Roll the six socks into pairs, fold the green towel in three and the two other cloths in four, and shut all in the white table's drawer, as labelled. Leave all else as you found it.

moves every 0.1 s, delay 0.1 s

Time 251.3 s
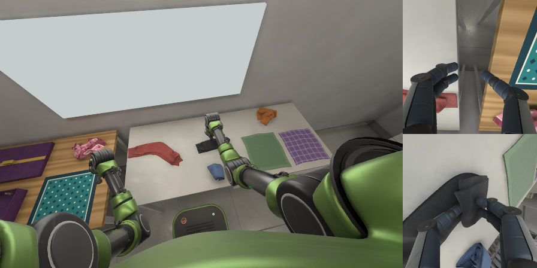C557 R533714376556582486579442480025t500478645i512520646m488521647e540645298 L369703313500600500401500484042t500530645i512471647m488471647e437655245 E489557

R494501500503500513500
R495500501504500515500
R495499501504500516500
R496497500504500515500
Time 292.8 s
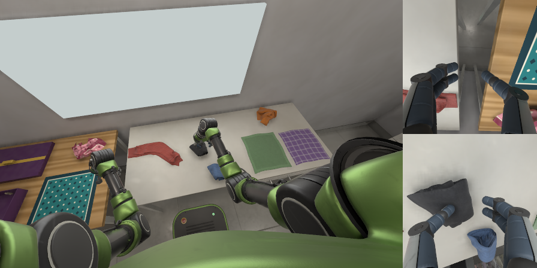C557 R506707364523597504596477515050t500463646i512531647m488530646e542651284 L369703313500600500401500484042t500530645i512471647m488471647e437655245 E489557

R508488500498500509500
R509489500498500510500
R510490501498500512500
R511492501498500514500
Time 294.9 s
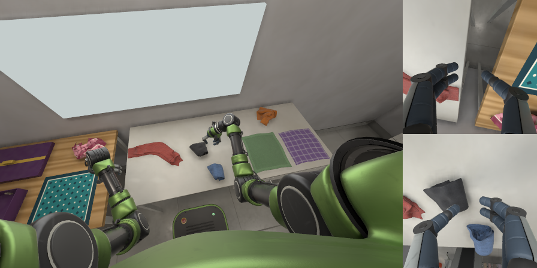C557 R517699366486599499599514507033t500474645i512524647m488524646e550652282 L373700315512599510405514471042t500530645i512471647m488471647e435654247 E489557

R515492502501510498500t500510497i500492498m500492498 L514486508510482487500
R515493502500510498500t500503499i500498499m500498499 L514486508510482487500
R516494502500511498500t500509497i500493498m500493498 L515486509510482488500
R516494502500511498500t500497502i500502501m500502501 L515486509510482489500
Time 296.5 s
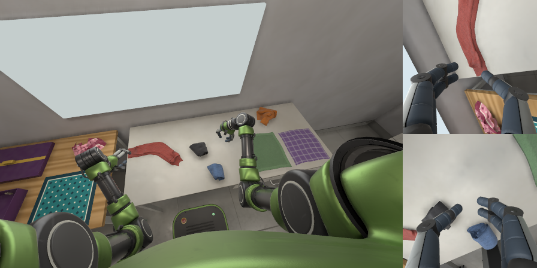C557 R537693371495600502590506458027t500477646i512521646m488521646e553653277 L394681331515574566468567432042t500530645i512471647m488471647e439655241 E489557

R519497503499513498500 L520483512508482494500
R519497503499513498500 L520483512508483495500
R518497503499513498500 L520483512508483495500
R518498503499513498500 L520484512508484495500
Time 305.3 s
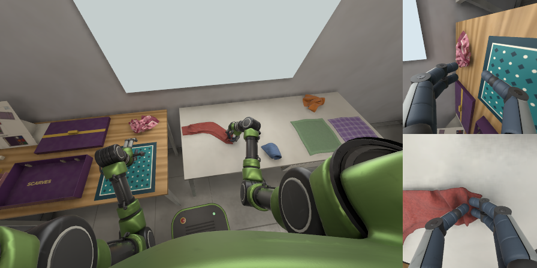C557 R551704376497600503576504435000t500491646i512505647m488507647e555653278 L408668342490558581507581442042t500530645i512471647m488471647e444655234 E489557

Rt500501500i500495500m500493499
Rt500511495i500492496m500491496
Rt500520489i500484491m500483491
Rt500527484i500479488m500478488
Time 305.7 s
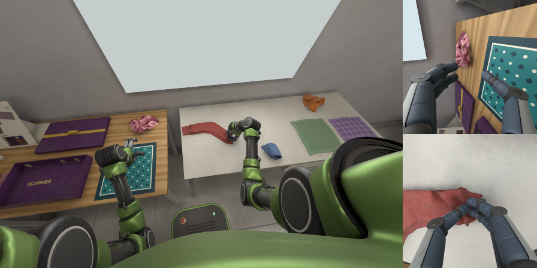C557 R551704376497600503576504435000t500492646i512502647m488504647e555653278 L408668342490558581507581442042t500530645i512471647m488471647e444655234 E489557

Ri500481489
Rm500480489
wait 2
R503498497
R506495494
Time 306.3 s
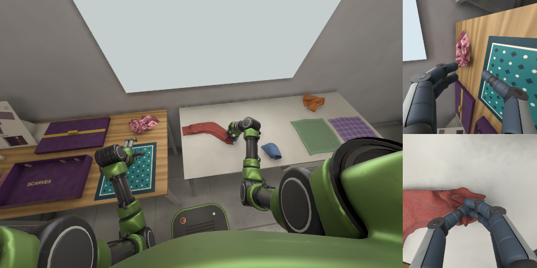C557 R551704376497600503576504435000t500494645i512499645m488503647e555653278 L408668342490558581507581442042t500530645i512471647m488471647e444655234 E489557

R510493491
R512492488
R513493486
R514495485
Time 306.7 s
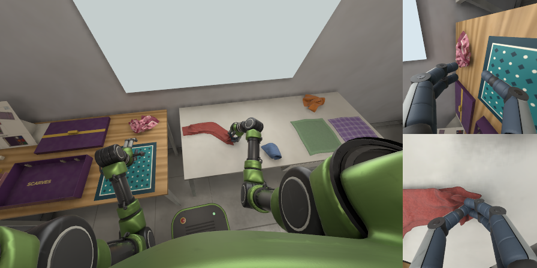C557 R554702373497600503576504435000t500494645i512499645m488503647e555653276 L408668341490558581507581442042t500530645i512471647m488471647e444655234 E489557

R514497484499500499500
R514498483
R514498483
R514498482499500499500
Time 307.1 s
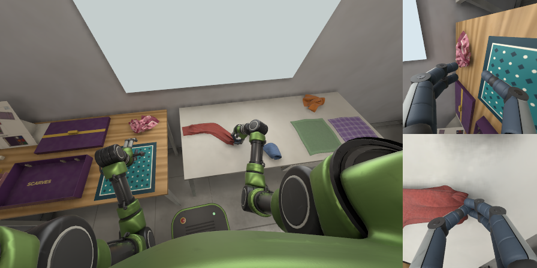C557 R559701368498600502576503435000t500495645i512499645m488503647e555654272 L408668342490558581507581442042t500530645i512471647m488471647e444655234 E489557

R513499482499500498500
R512498482498500498500
R510499485
R507499489
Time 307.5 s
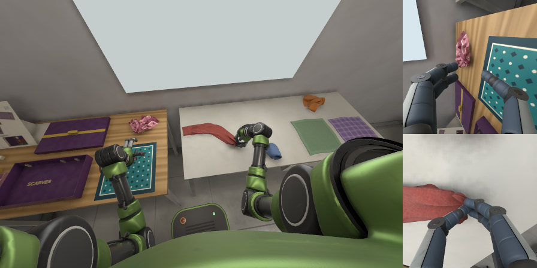C557 R563701363499600501576501435000t500495645i512499645m488503647e555655268 L408668342490558581507581442042t500530645i512471647m488471647e444655234 E489557

R504500493499499499500
hold
hold
hold
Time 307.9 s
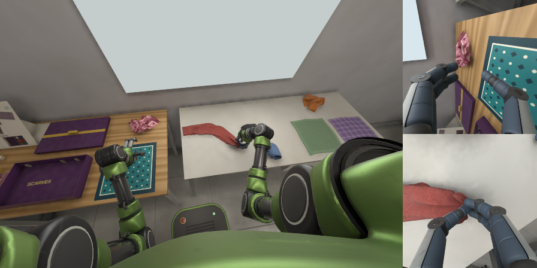C557 R565701360500600500576500435000t500495645i512499645m488503647e555655267 L408668342490558581507581442042t500530645i512471647m488471647e444655234 E489557

hold
L500500499
R500498500 L500502499
Re500507501 L500507499e500507501
Re501513502 L500512499e500513501
R500499499e501519502 L500517499e499520501
Re501522503 L500519499e499522501
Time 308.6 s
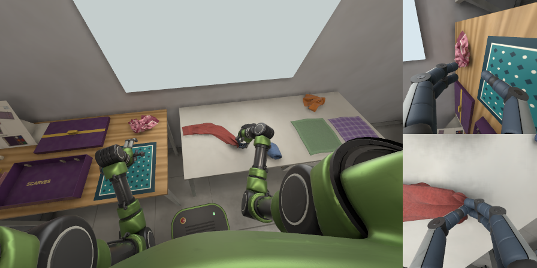C557 R565699361500600500576500435000t500495645i512499645m488503647e555655267 L408669342490558581507581442042t500530645i512471647m488471647e444655234 E489557

Re501522504 L500521499e500523501
Re501521504 L500520499e500522501
R500500499e501518504 L500518499e500519501
Re501514503 L500513499e500514501
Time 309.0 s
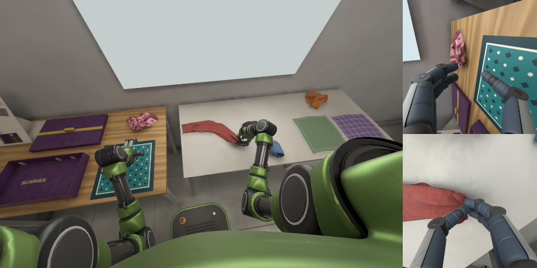C557 R565691360500600500576500435000t500495645i512499645m488503647e555655268 L408668342490558581507581442042t500530645i512471647m488471647e444656234 E489557

L500508499e500509501
hold
hold
hold
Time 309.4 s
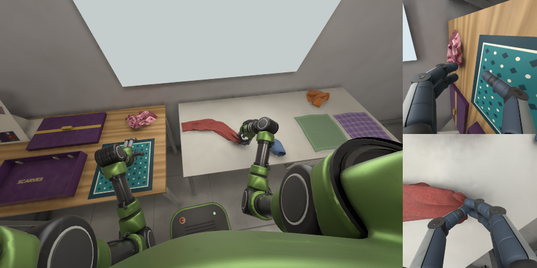C557 R565688360500600500576500435000t500495645i512499645m488503647e555654269 L408668342490558581507581442042t500530645i512471647m488471647e444655234 E489557

L506500505499498499500t500498500i500502500m500502500
L513499511499495497500t500497500
L522499519498491496500t500489497i500508498m500508498
L528499524497489495500t500497500i500503500m500503500
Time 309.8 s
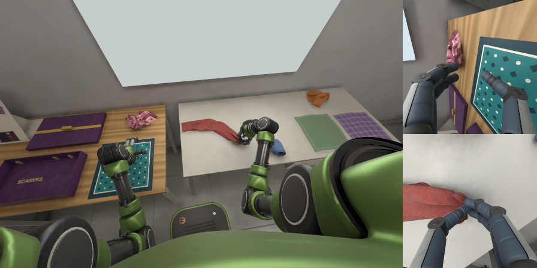C557 R565688360500600500576500435000t500495645i512499645m488503647e555654269 L411668344488559580511581442039t500528645i512472646m488473647e444655235 E489557

L531499527496487494500t500490497i500508498m500508498
L533499528495486493500t500504502i500498501m500498501
L533498528495485492500
L534498527495485492500t500506502
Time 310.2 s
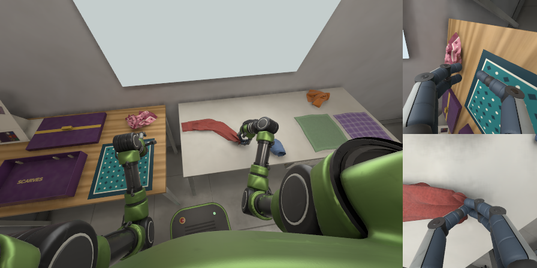C557 R565688360500600500576500435000t500495645i512499645m488503647e555654269 L420668353480564574525577441028t500523644i512477646m488477646e442655243 E489557

L534498526496484492500
L535499526495484492500
L536499526495483492500
L536499525494482492500
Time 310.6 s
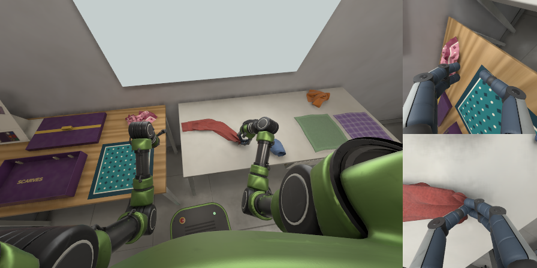C557 R565688360500600500576500435000t500495645i512499645m488503647e555654269 L432668362473570566542571443035t500527646i512474646m488475647e442653255 E489557

L537499525494481493500
L537499524494480492500
L537499523493480492500
L536500522493480491500
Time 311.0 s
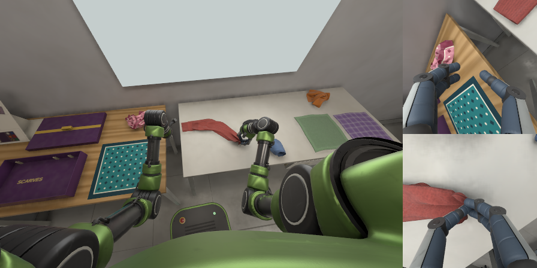C557 R565688360500600499576500435000t500495645i512499645m488503647e555654269 L445668371465578552562561451035t500527646i512474646m488475647e446648271 E489557

L536501521492480490500
L535502520492480490500
L535503519492480489500
L535503519493481489500
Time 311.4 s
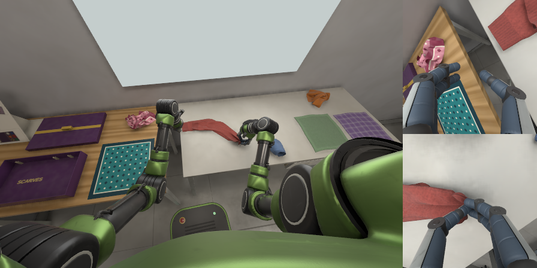C557 R565688360500600499576500435000t500495645i512499645m488503647e555654269 L456669377463585538576551461035t500527646i512474646m488475647e450643281 E489557

L534504518493481488500
L534504518493481487500
L533505517493481487500
L532506517494482487500
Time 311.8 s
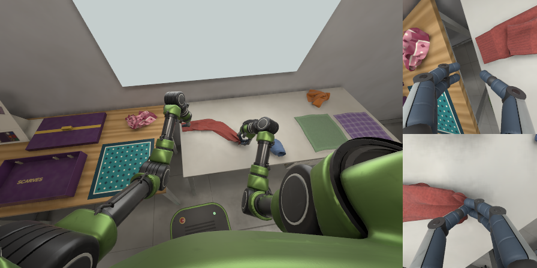C557 R565688360500600500576500435000t500495645i512499645m488503647e555654269 L467671383468592522590537476035t500527646i512474647m488475647e453636291 E489557

L531507517495482486500
L531507516495482486500
L530509516495482485500
L529511515495482485500
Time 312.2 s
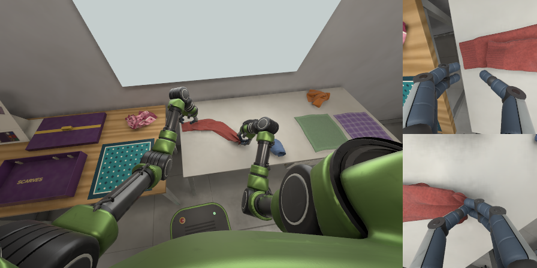C557 R565688360500600500576500435000t500495645i512499645m488503647e555654268 L478674389478597510597522494035t500527646i512474647m488475647e456629299 E489557

L528514515496482485500
L526515514496483486500
L521513511497486488500
L515510508499490490500
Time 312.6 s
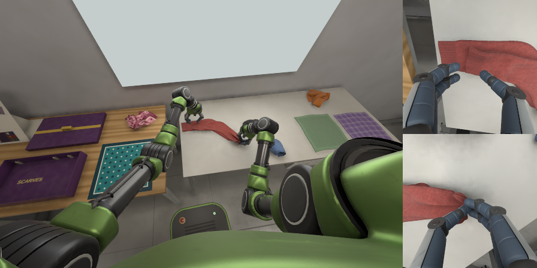C557 R565688360500600500576500435000t500495645i512499645m488503647e555654268 L489679394495600500599505515035t500527646i512474647m488475647e457621306 E489557

L508505503500494494500
L503502501
hold
hold
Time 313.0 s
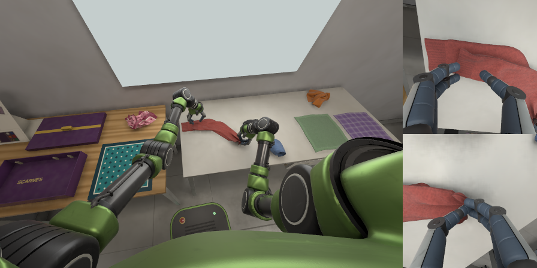C557 R565688360500600499576500435000t500495645i512499645m488503647e555654268 L492681395500600500598500520035t500527646i512474647m488475647e457621307 E489557

hold
hold
hold
L499499498
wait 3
L500502498500501500500
L501505498
L502508497500502500500
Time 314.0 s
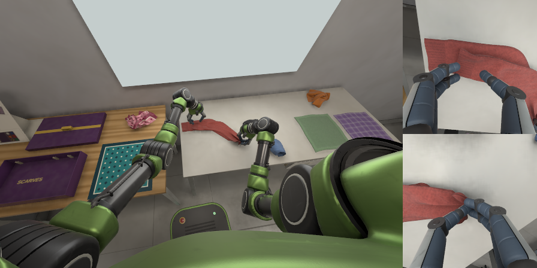C557 R565688360500600499576500435000t500495645i512499645m488503647e555654268 L491681395500600500598500520035t500527646i512474647m488475647e457621307 E489557

L503511497
L503513497500502500500
L502514498
L501514498
